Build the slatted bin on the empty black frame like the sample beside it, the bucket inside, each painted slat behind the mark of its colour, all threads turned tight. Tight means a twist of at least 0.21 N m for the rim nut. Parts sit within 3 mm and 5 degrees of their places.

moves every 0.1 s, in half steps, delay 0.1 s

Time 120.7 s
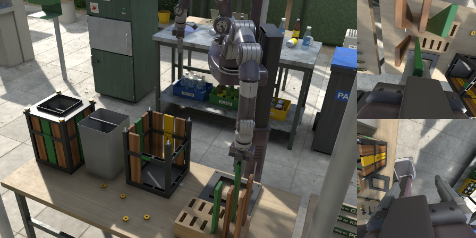C531 R503685749500600500497500600094e535568737 L571744541500600500410500544021e570623564

L492394504500532500500
L486394507500536500500
L475400512500538500500
L464408517500538500500
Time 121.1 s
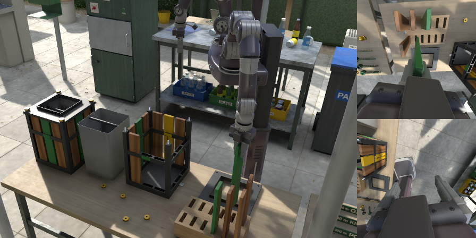C531 R503685749500600500497500600094e535568737 L569722542500600500423500564020e568603571

L454422522500538500500
L443432524500538500500
L433442527500538500500
L424454534500538500500
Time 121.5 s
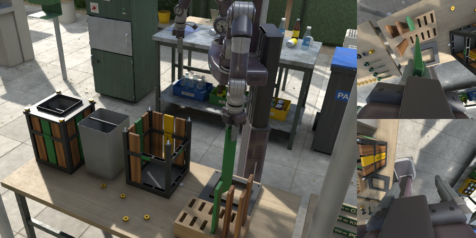C531 R503685749500600500497500600094e535568737 L558706547501600500445501583020e562589581

L414466538502538501500
L407476541502538501500
L402484542502536501500
L401492544499534502500
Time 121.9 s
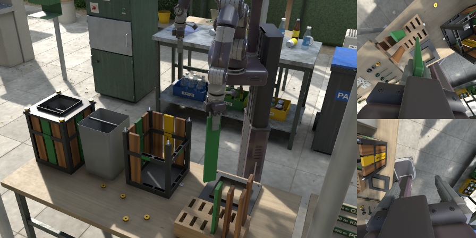C531 R503685749500600500497500600094e535568737 L539700555501600500470500595020e552583589

L398496544499534502500
L398496544502534501500
L398496544502532501500
L401498544501532503500
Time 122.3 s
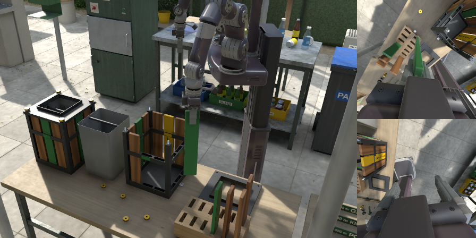C531 R503685749500600500497500600094e535568737 L517699564501600500495500600020e541583595

L401498544501532503500
L399496546499534502500
L399496546499534502500
L399498546502532501500
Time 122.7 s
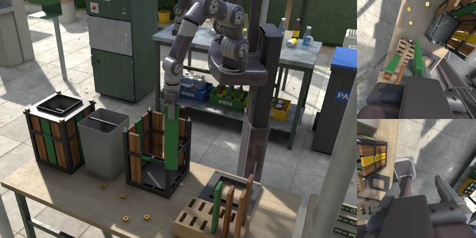C531 R503685749500600500497500600094e535568737 L495699573501600499519500598020e529586600

L403500551502532501500
L411502561501530503500
L427504576501522503500
L444508590
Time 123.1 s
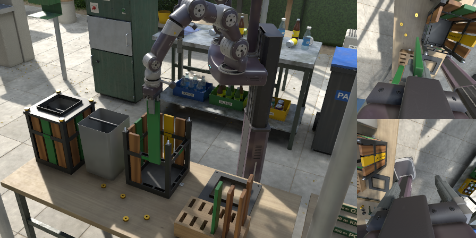C531 R503685749500600500497500600094e535568737 L475700585501600500540499592020e518590606

L459510593
L470508584
L481506564
L489504541
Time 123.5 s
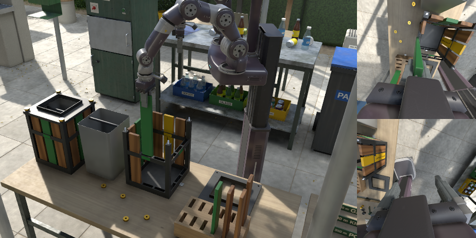C531 R503685749500600500497500600094e535568737 L467702603501600500542500591020e511593615

L494502523
hold
hold
hold
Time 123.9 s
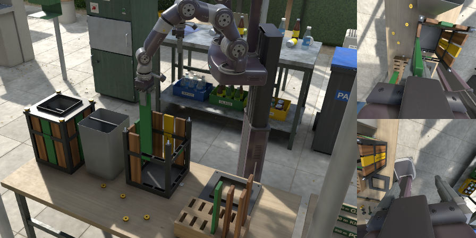C531 R503685749500600500497500600094e535568737 L465703607501600500542499591020e510593619

hold
hold
L503496499
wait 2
L503504499
L504512498
L506520499
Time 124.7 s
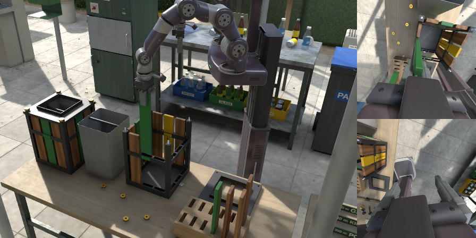C531 R503685749500600500497500600094e535568737 L465704607501600500542500591020e510594618

L504526501
L503534502
L503544502
L502562501
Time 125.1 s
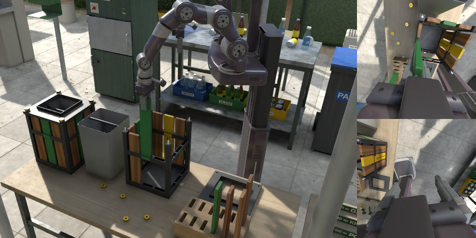C531 R503685749500600500497500600094e535568737 L466710607501600500542500591021e507598618

L502578501
L502588501
L503594499
L504596501
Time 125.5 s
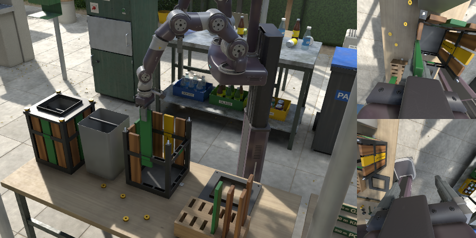C531 R503685749500600500497500600094e535568737 L466727607501600500542499591021e501610616

L503590499
L504580501
L504566501
L502548501
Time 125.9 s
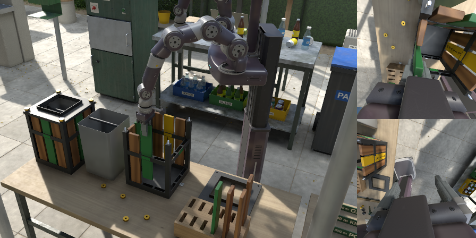C531 R503685749500600500497500600094e535568737 L466748607501600500542499591021e496628615

L502536501
L502530501
L503530499
L503530499
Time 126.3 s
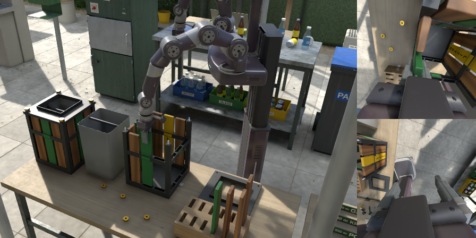C531 R503685749500600500497500600094e535568737 L466758607501600500542499591020e495637615

L502528501
L502522501
L502516501
L503508499
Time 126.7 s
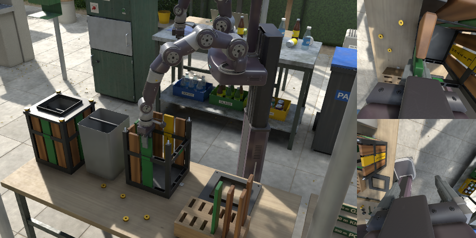C531 R503685749500600500497500600094e535568737 L466764607501600500542499591021e495643615

hold
hold
hold
L502502501500500500517
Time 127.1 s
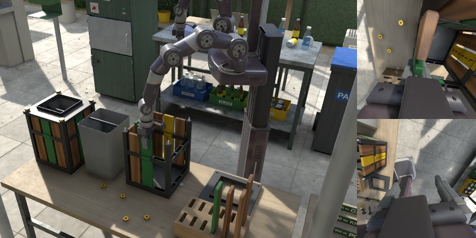C531 R503685749500600500497500600094e535568737 L466765607501600500542500591020e495645614

hold
hold
hold
L503494499
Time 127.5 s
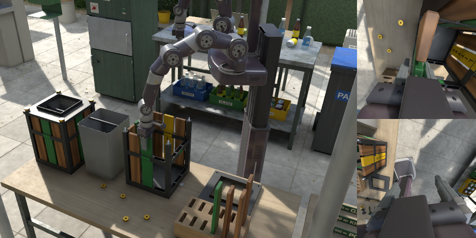C531 R503685749500600500497500600094e535568737 L466766607501600500542499591037e495645615

L503484499
L502470501
L502444501
L503422499
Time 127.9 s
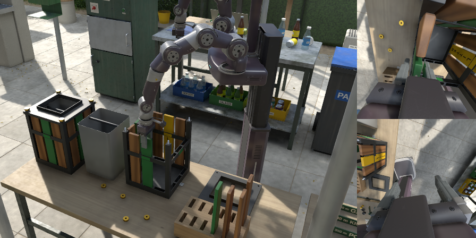C531 R503685749500600500497500600094e535568737 L466761607501600500542500591037e495642615

L508414496499500502500
L514418490
L517436485500498500500
L521456480501494498500
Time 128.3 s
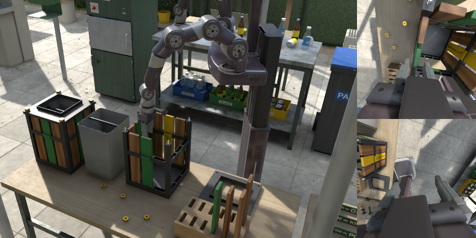C531 R503685749500600500497500600094e535568737 L467744606499600499542501591037e497625614

L525468473501486498500
L534476467501478498500
L547482455500470500500
L559488441498466499500
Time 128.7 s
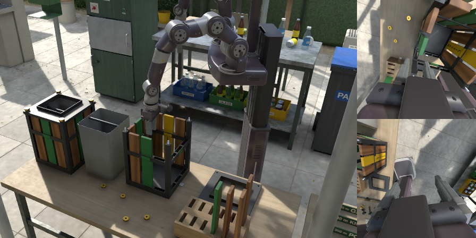C531 R503685749500600500497500600094e535568737 L474737599499600500530500595037e501617610

L565494435498464499500
L569496433501464498500
L569498430501464498500
L570500432498462499500
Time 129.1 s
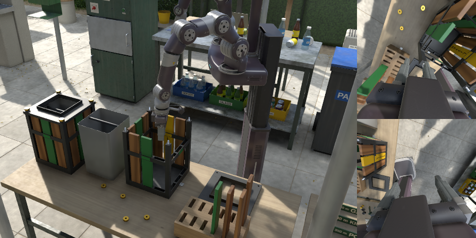C531 R503685749500600500497500600094e535568737 L488736585500600501503499600037e508614600

L569498433498462499500
L570498432498464499500
L569498430498464499500
L569498430500464500500
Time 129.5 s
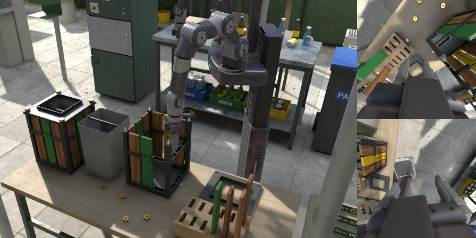C531 R503685749500600500497500600094e535568737 L502736570500600500475500597037e518613588

L569498430500462500500
L570498432498462499500
L570498432499464497500
L570496432499464497500
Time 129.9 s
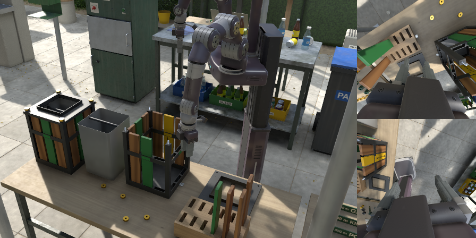C531 R503685749500600500497500600094e535568737 L517736556500600501449499586037e529613578

L570496432498464499500
L569498430498464499500
L569498433498462499500
L567498432498462499500
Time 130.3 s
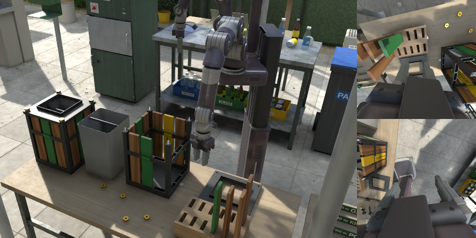C531 R503685749500600500497500600094e535568737 L532736540500600501428499569037e541615569

L564502437498466499500
L557506444499468497500
L542510459499472497500
L528518473498480499500
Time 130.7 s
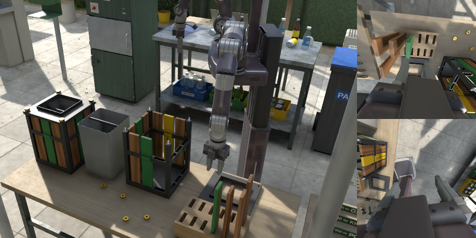C531 R503685749500600500497500600094e535568737 L545737528501600501412500548037e551619563

L521532480498490499500
L517546485
L511566491
L505578496497500501500
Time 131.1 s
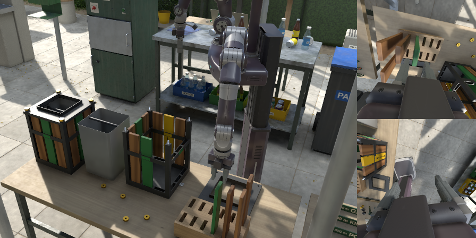C531 R503685749500600500497500600094e535568737 L549746523501600501409500542037e554627560

L503576499
L500566500
L499548502
L499528504
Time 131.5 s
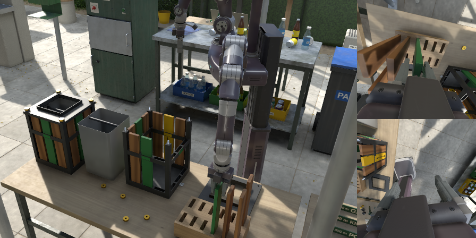C531 R503685749500600500497500600094e535568737 L549762523501600501409500542037e554643558

L501512503
hold
hold
hold
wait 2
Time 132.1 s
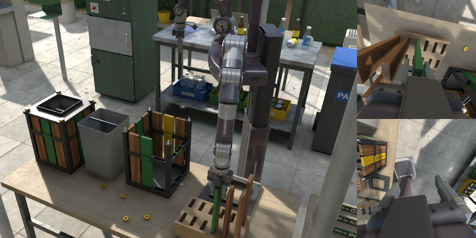C531 R503685749500600500497500600094e535568737 L549765523501600500409501542037e554647559

L499498502
hold
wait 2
L501498503500500500463
hold
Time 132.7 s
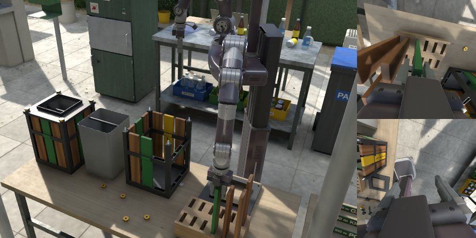C531 R503685749500600500497500600094e535568737 L549765523501600500409501542037e554647559

hold
hold
L502490501
L502478501
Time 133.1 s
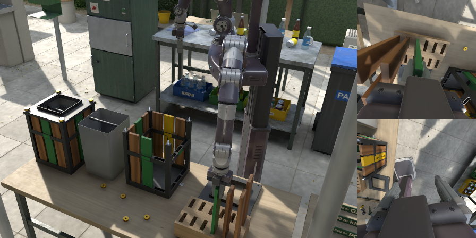C531 R503685749500600500497500600094e535568737 L549765523501600501409501542020e554647559

L502458501
L501434503
L501420503
L501418503
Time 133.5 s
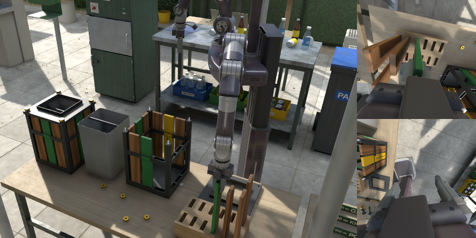C531 R503685749500600500497500600094e535568737 L549754523501600500409501542020e554639559

L501412503
L501402503
L497396508
L494394516
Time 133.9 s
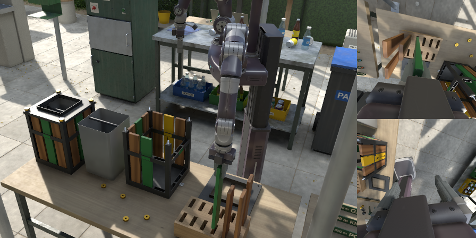C531 R503685749500600500497500600094e535568737 L549735523501600500409501542020e555622561

L491396528
L485402540
L478412555
L470424569
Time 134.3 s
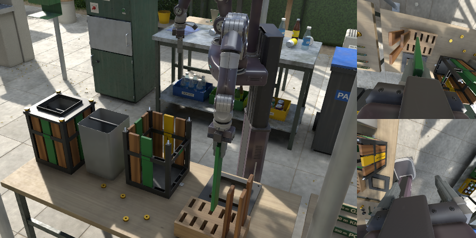C531 R503685749500600500497500600094e535568737 L546713530501600500409501542020e554602570

L466442583
L462456592
L461472597
L460484599
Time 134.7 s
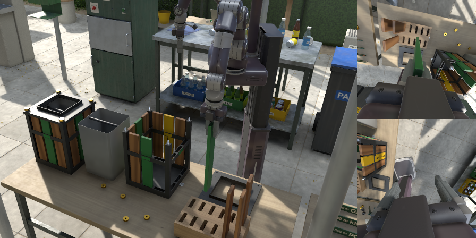C531 R503685749500600500497500600094e535568737 L538702547501600499409501542020e551588583

L459494600
L460498599
L462502600
L460502603
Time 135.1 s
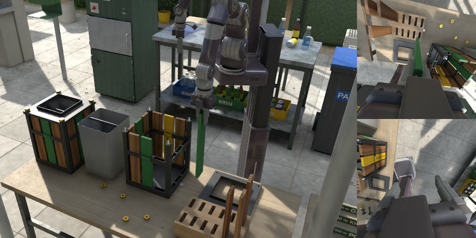C531 R503685749500600500497500600094e535568737 L529701568501600499409501542020e546582595

L458502602
L459502600
L460502599
L461502601
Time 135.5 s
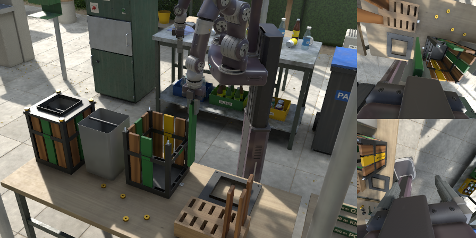C531 R503685749500600500497500600094e535568737 L520702590501600499409502542020e540580606

L461500601
L460500599
L463502591
L469502578
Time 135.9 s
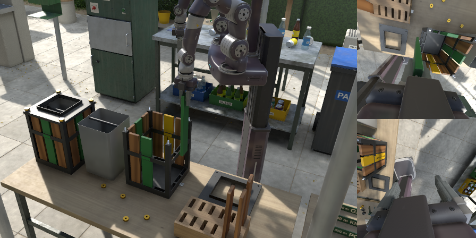C531 R503685749500600500497500600094e535568737 L511703611502600499409502542020e533580618

L477500559
L486498539
L493498522
hold
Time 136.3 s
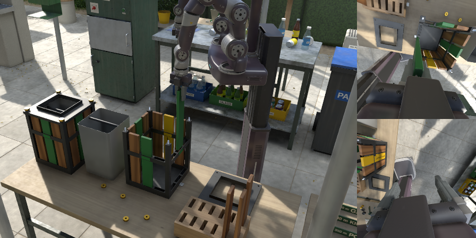C531 R503685749500600500497500600094e535568737 L507703622502600499409502542020e530580626

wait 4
L503498499
hold
hold
L503506499
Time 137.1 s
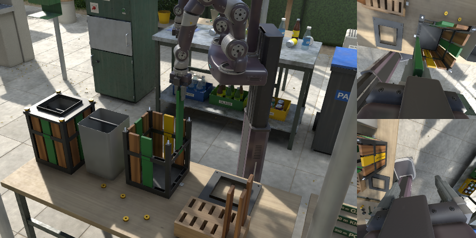C531 R503685749500600500497500600094e535568737 L506703622501600500409501542020e530580627

L503516499
L503524499
L502532501
L502544501
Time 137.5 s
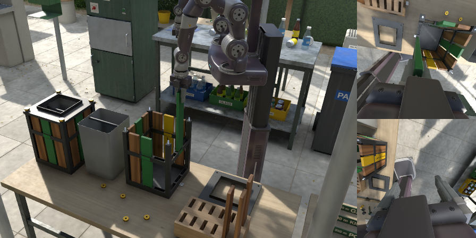C531 R503685749500600500497500600094e535568737 L506707622501600500409501542020e527583626

L504556501
L504576501
L503594499
L503604499
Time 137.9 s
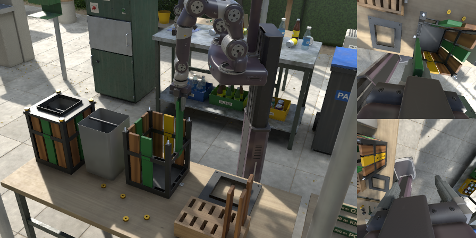C531 R503685749500600500497500600094e535568737 L506720623501600500409501542021e518594625

Re499500502 L504604501e454602493
Re498500503 L504598501e454598493
Re496500502 L503588499e468588493
L503568499
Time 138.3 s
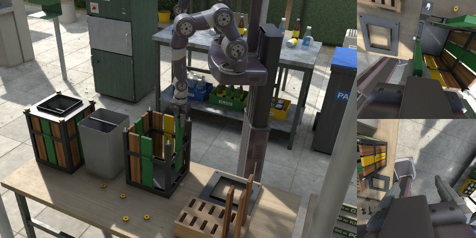C531 R503685749500600500497500600094e535568737 L507744623501600500409501542021e508616623

L504548501
L504538501
L503534499
L502532501
